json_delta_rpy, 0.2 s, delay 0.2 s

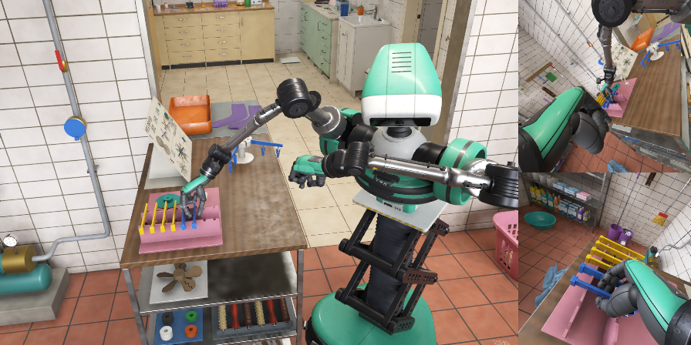R 548 -469 85, 21 25 -94, 77 -63 0, 13, tips 15 32 124, 24 62 125, 6 58 124, -10 40 66, -22 39 60. L 452 -79 305, 0 -36 -93, -2 93 -36, 0, tips 21 -44 80, 17 -48 124, 6 -44 74, -10 -40 66, -22 -39 60. Base. Camera 1230 525 907, -62 -61 -49, -69 72 -4

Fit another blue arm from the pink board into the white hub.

{"right": {"grip": 0.08, "thumb": {"thumb_x": -0.1, "thumb_y": 4.1, "thumb_z": 0.0}, "index": {"index_x": 0.0, "index_y": -4.0, "index_z": 0.0}, "middle": {"middle_x": -0.9, "middle_y": -6.0, "middle_z": -0.6}}}
